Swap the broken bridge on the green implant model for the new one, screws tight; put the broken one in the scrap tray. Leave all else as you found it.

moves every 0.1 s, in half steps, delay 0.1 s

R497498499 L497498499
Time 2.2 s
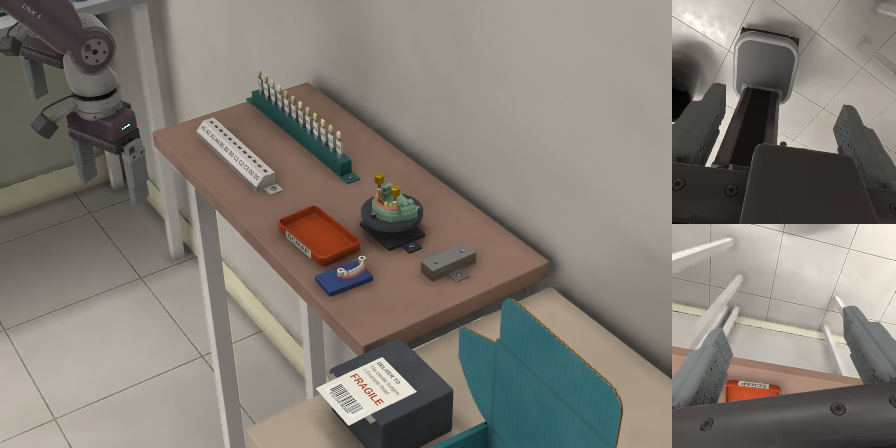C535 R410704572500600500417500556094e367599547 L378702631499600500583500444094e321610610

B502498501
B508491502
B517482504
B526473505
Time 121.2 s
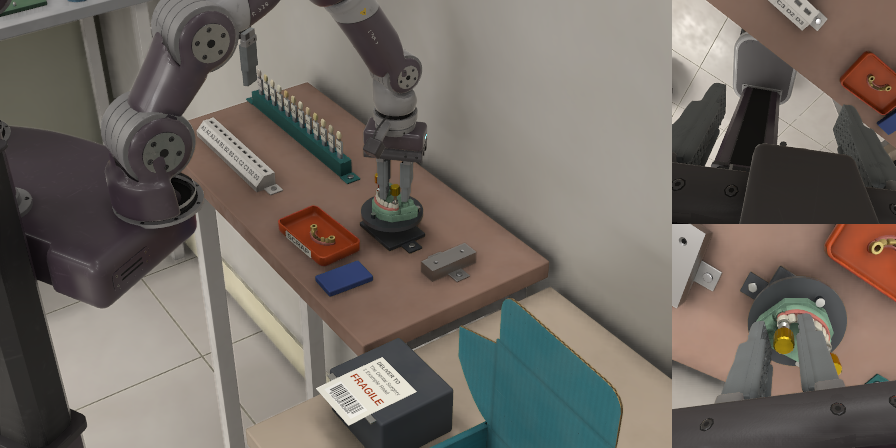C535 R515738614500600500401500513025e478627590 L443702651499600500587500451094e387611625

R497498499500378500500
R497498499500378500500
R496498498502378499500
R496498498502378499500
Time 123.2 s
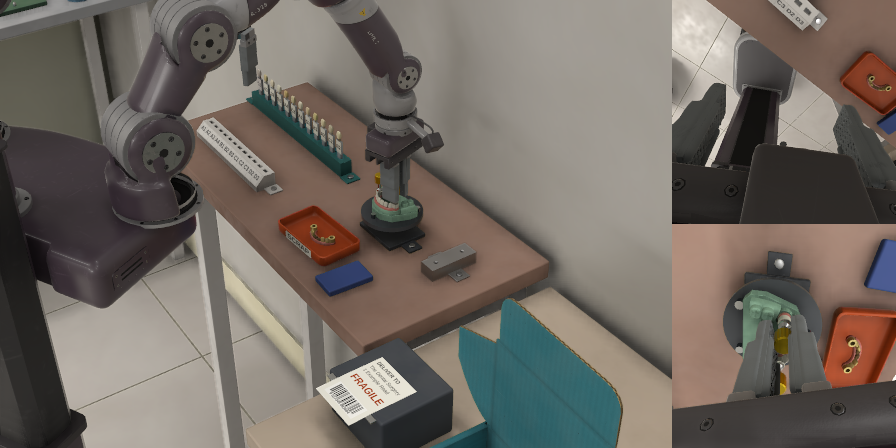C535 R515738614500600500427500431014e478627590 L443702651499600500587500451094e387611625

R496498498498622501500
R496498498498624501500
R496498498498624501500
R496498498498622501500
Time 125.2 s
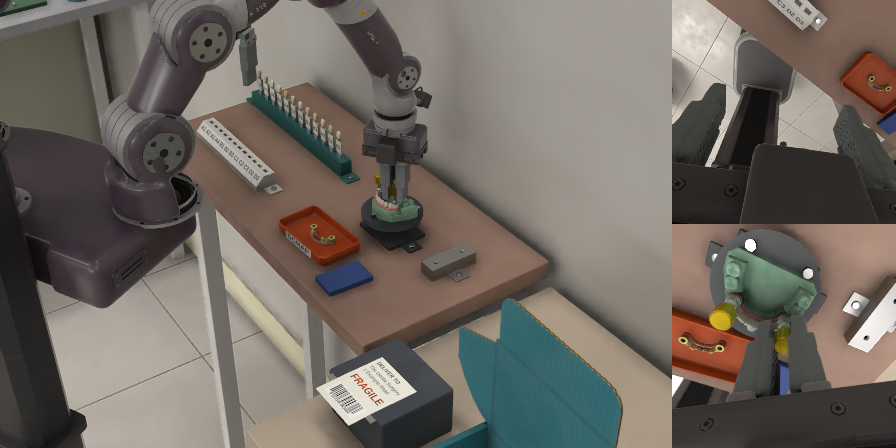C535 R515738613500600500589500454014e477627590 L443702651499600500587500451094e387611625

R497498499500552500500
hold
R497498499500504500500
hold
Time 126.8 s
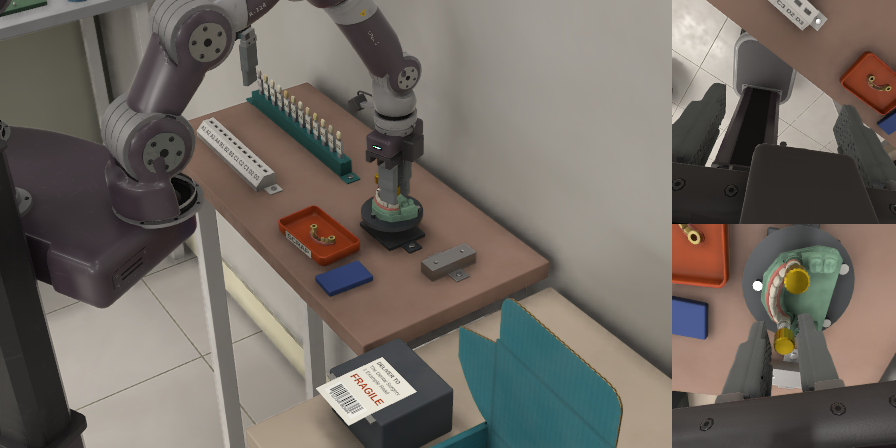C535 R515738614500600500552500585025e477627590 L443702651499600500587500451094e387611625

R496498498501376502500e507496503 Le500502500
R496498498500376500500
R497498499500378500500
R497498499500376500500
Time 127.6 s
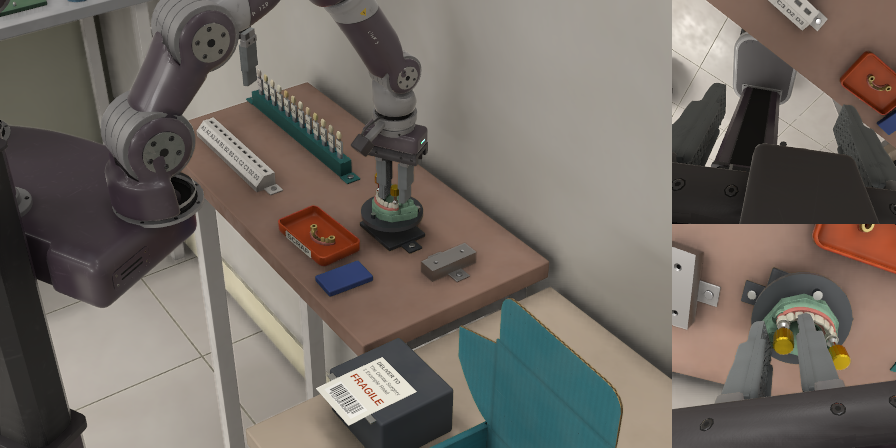C535 R515739614500600500406500535025e478627590 L443702651499600500587500451094e387611625

R497498499500376500500
R497498499500376500500
R497498499500380500500
R497498499500378500500
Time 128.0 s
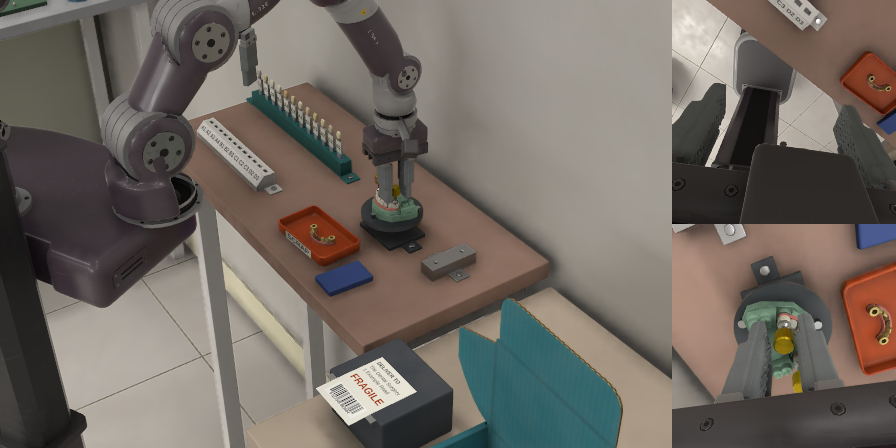C535 R515738614500600500414500449025e478627590 L443702651499600500587500451094e387611625

R496498498501378502500
R496498498501376502500
R497498499502382499500
R497498499502392499500
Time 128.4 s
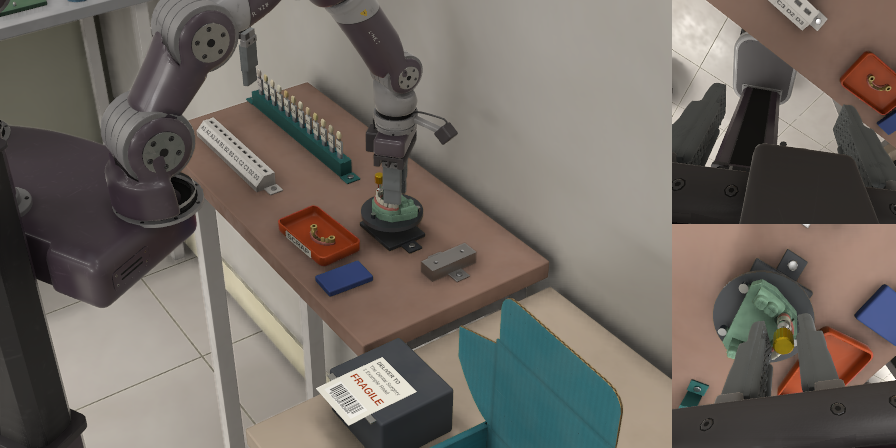C535 R515739613500600500484500401025e478627590 L443702651499600500587500451094e387611625

R497498499502414499500
R497496499500448500500
hold
hold
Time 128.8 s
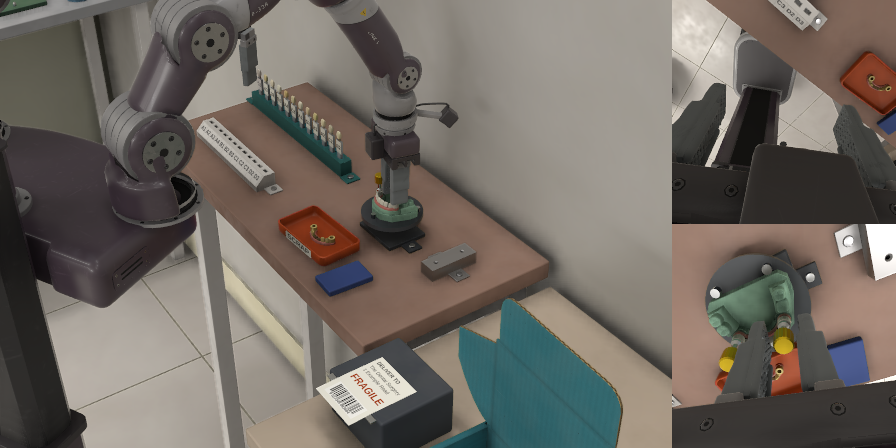C535 R515738614500600500535500406025e478627590 L443702651499600500587500451094e387611625

hold
R497498499500532500475
R497498499500566500500
R497498499500596500500
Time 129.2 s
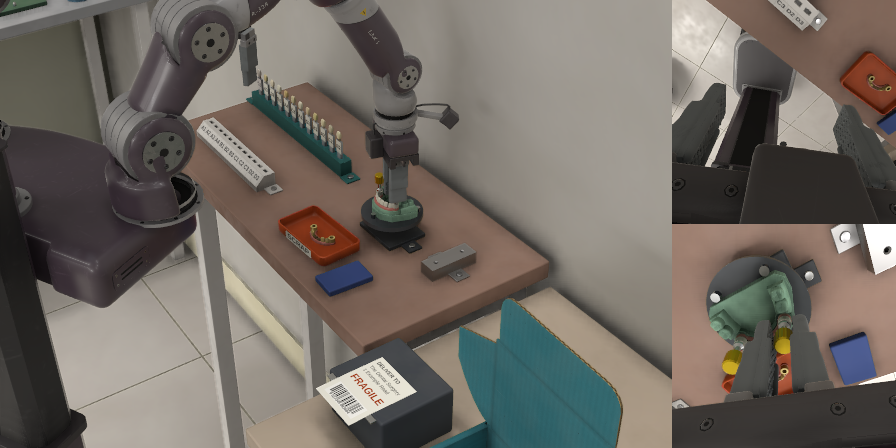C535 R515738614500600500513500401014e478627590 L443702651499600500587500451094e387611625

R497498499499612498500
R497498499499620498500
R497498499500620500500
R497498499500624500500
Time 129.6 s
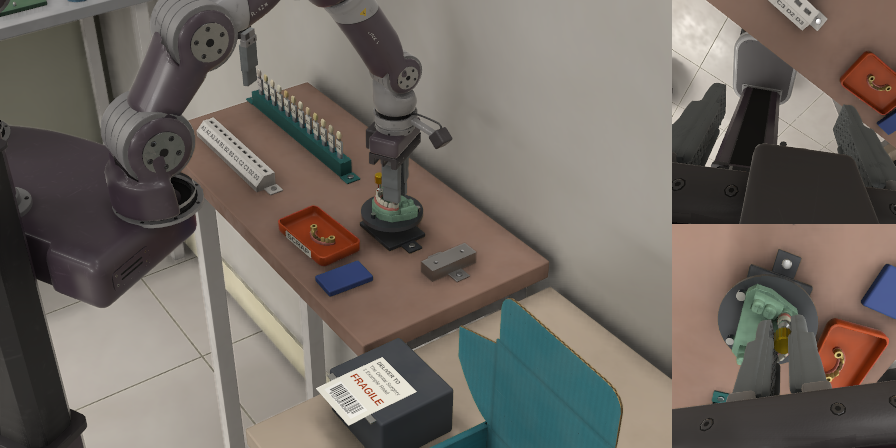C535 R515738614500600500444500417014e478627590 L443702651499600500587500451094e387611625

R497498499500622500500
R497498499500624500500
R497498499498622501500
R496498498498622501500
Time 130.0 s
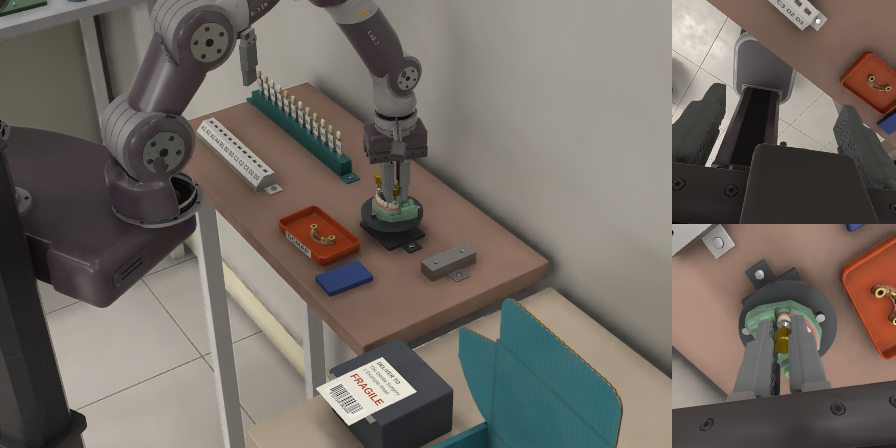C535 R515739614500600501400500501014e478627590 L443702651499600500587500451094e387611625

R496498498498622501500
R496498498498622501500
R496498498498624501500
R496498498498624501500
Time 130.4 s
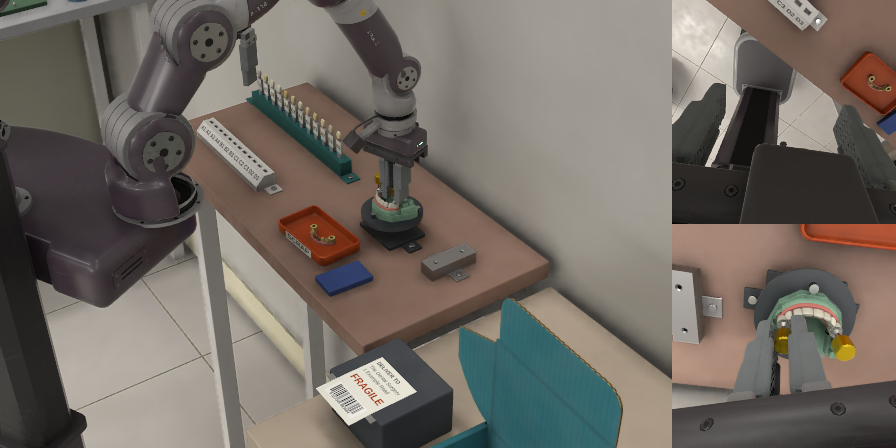C535 R515739614501600501429500570014e478627590 L443702651499600500587500451094e387611625

R496498498498622501500
R496498498498622501500
R496498498498624501500
R496498500500622500500
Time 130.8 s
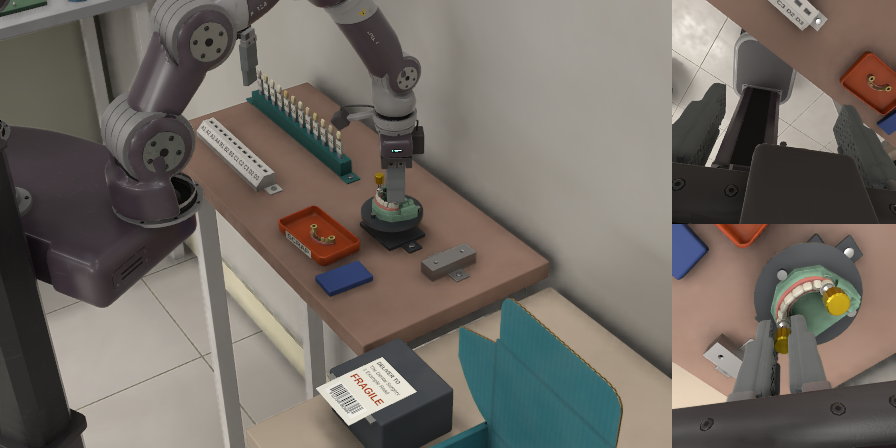C535 R515739614501600500509500600014e478627590 L443702651499600500587500451094e387611625

R496498500500622500500
R497498499500622500500
R497498499500624500500
R497498499500624500500
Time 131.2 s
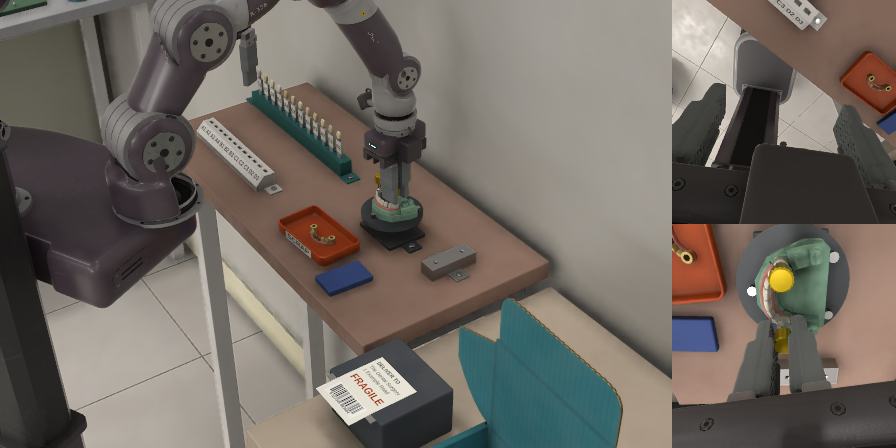C535 R515739614501600500582499557014e478627590 L443702651499600500587500450094e387611625

R497498499500624500500
R497498499500622500500
R497498499500620500500
R497498499500606500500
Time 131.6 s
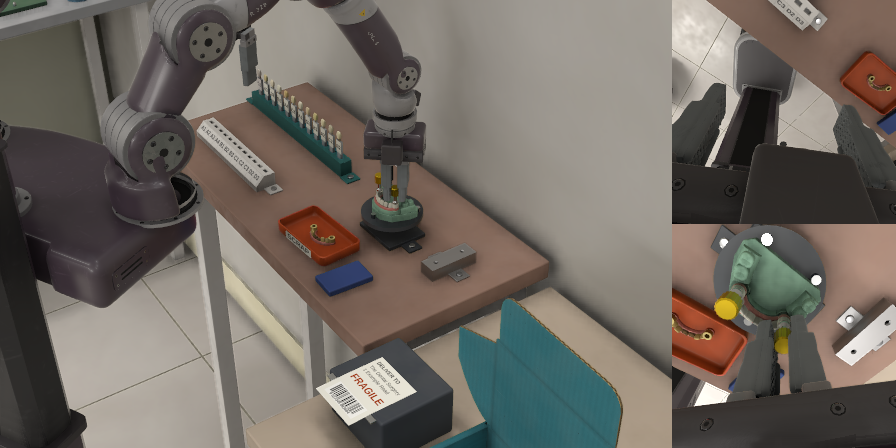C535 R515739613501600500596500473014e478627590 L443702651499600500587500451094e387611625

R497498499500586500500
R497498499500552500500
hold
R497498499500504500500
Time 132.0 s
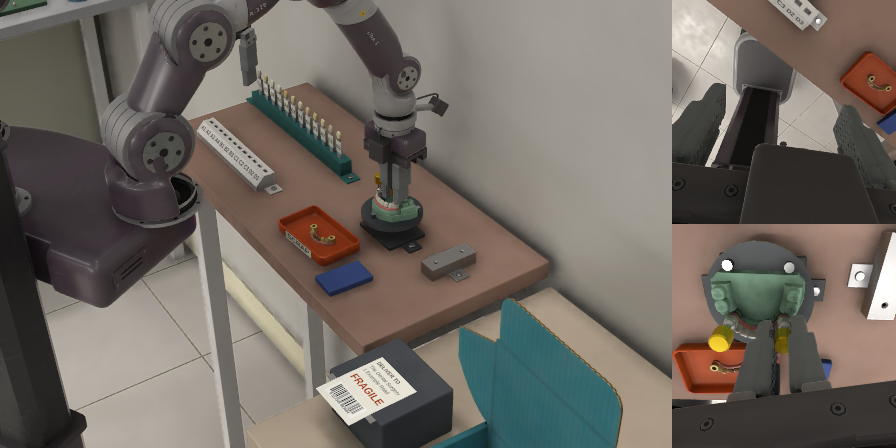C535 R515739614500600500570500429014e478627590 L443702651499600500587500451094e387611625

hold
hold
R497498499500470500511
R497498499500440500500
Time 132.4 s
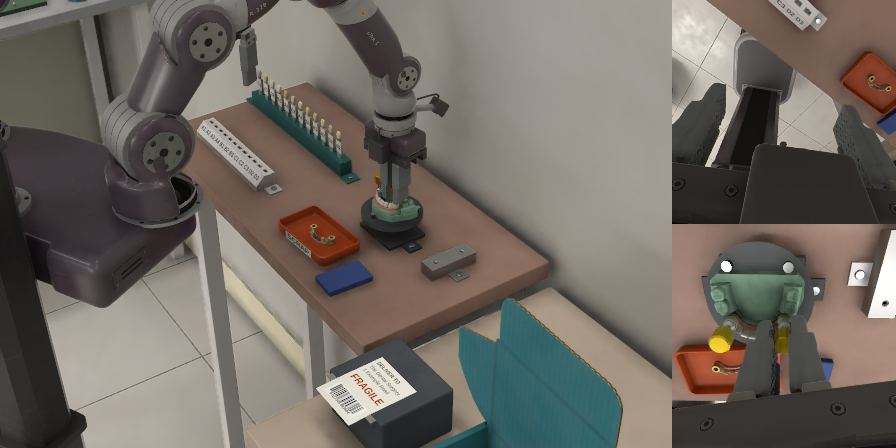C535 R515739614500600500575500433019e478627590 L443702651499600500587500451094e387611625

R497498499500412500500
R496498498500396500500
R496498498500390500500
R497498499501388502500
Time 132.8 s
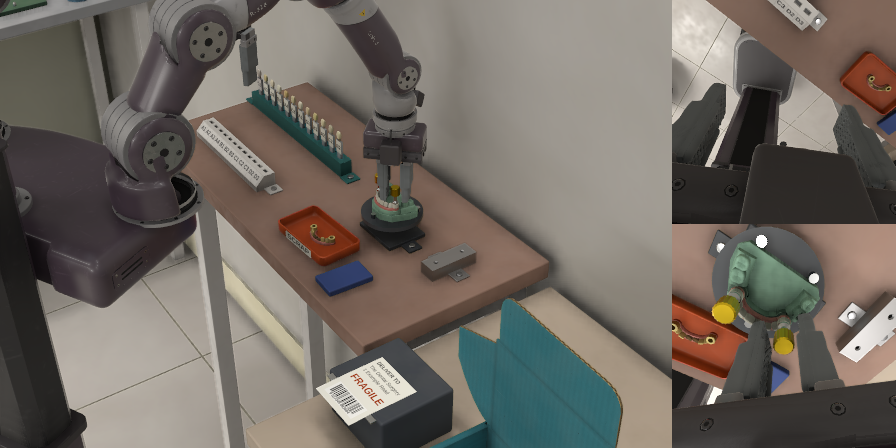C535 R515739613501600500599499487025e478627590 L443702651499600500587500451094e387611625

R497498499501388502500
R497498499500386500500
R497498499500390500500
R496498500500390500500
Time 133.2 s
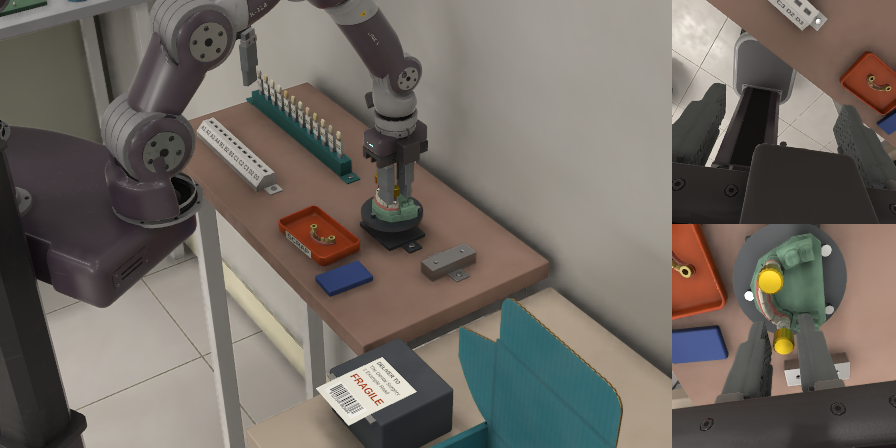C535 R515739614500600500578500563025e478627590 L443702651499600500587500451094e387611625

R496498498502388499500
R496496498502388499500
R497496499500388500500
R497498499500388500500
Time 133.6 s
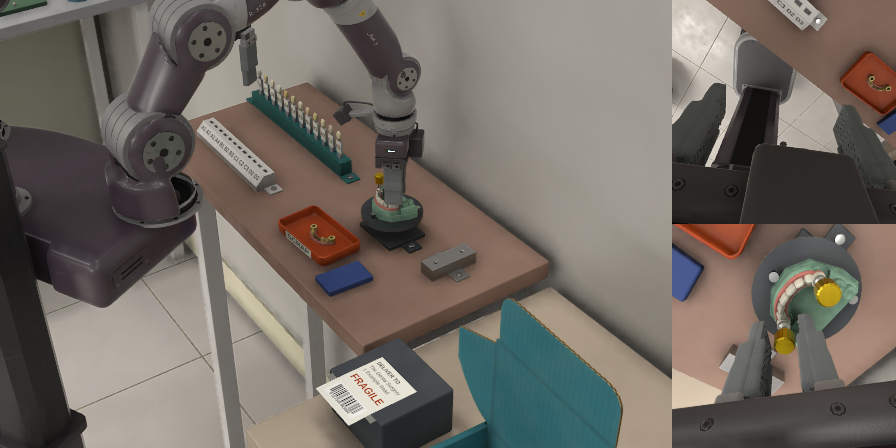C535 R515739613501600500509500600025e477627590 L443702651499600500587500451094e387611625

R497498499500388500500
R497498499500388500500
R497498499500400500500
R496498498500420500500
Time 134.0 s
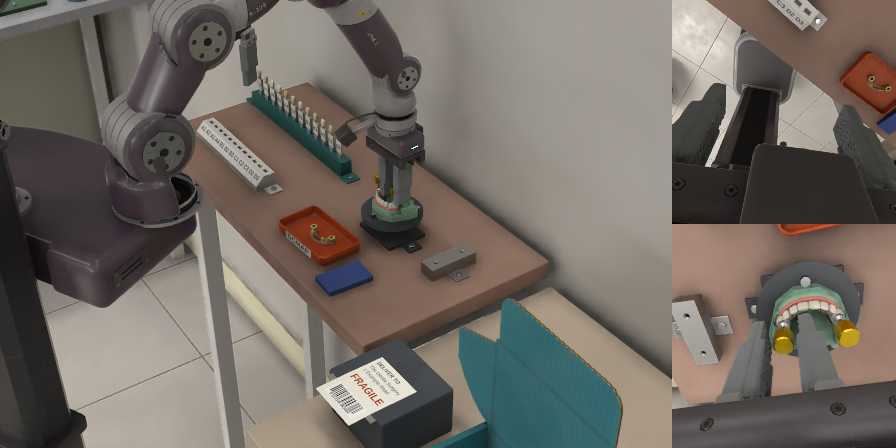C535 R515739614500600500435500576025e477627590 L443702651499600500587500451094e387611625

R496498498500454500500
hold
R497498499500498500500
hold
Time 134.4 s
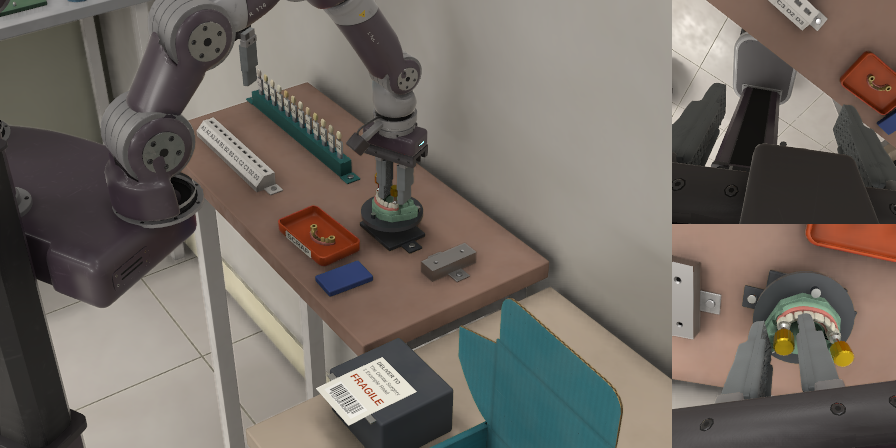C535 R515739613500600500416500554025e478627590 L443702651499600500587500451094e387611625

hold
R497498499500530500475
R497498499500560500500
R497498499500588500500
R497498499499604498500
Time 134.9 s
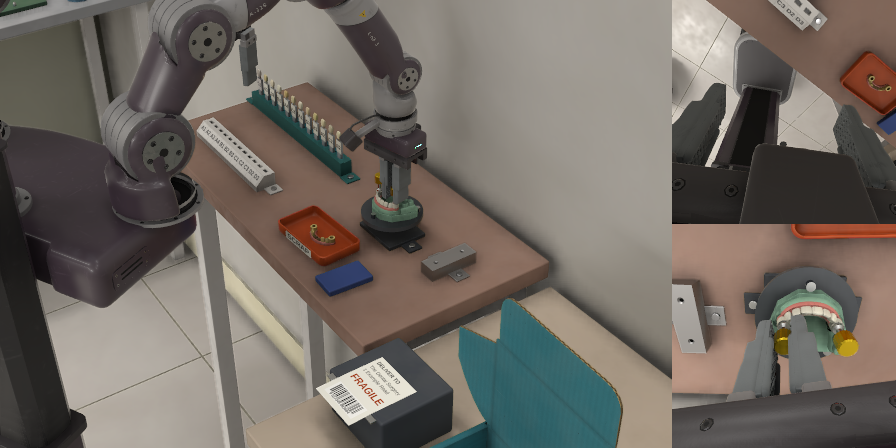C535 R515739614500600500435500576014e478627590 L443702651499600500587500451094e387611625

R497498499499610498500
R497498499500612500500e506496506 Le500502500
R497498499500614500500
R497498499500610500500
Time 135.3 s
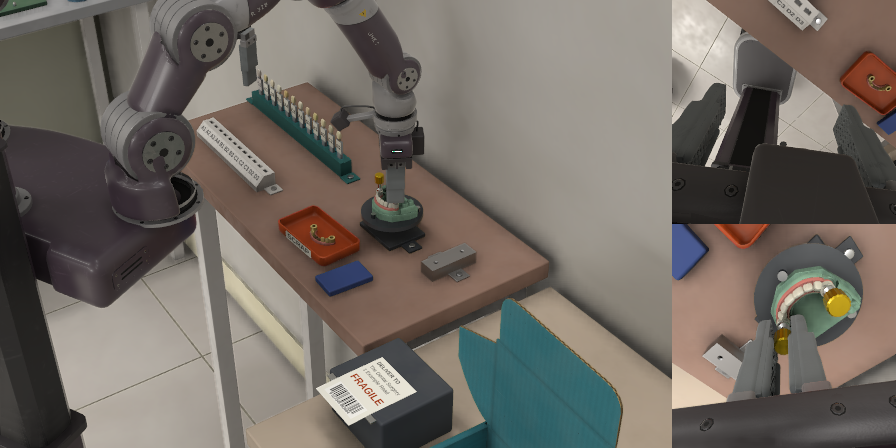C535 R515739614500600500508500600014e478627590 L443702651499600500587500451094e387611625

R497498499500596500500
R497498499498582501500
R497498499498570501500
R497498499500564500500
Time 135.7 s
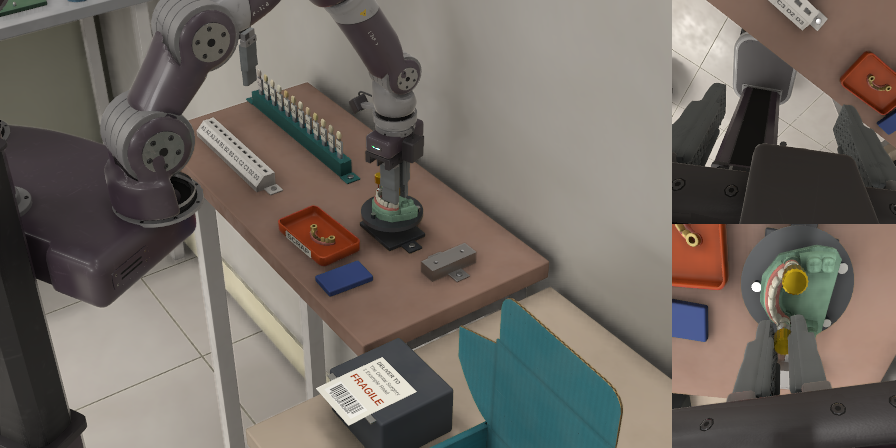C535 R515739614500600500567500574014e478627590 L443702651499600500587500451094e387611625

R497498499500560500500
R497498499500556500500
R497498499500536500500
hold
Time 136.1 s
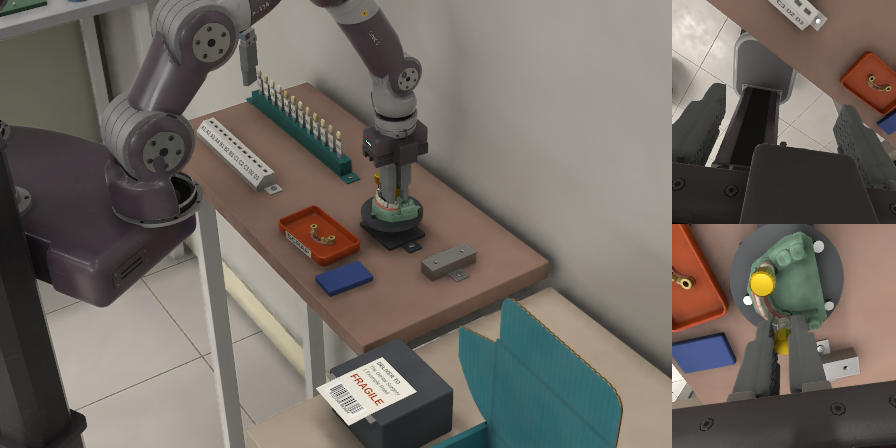C535 R515739614500600500591500542014e478627590 L443702651499600500587500451094e387611625

hold
R497498499500502500511
hold
hold
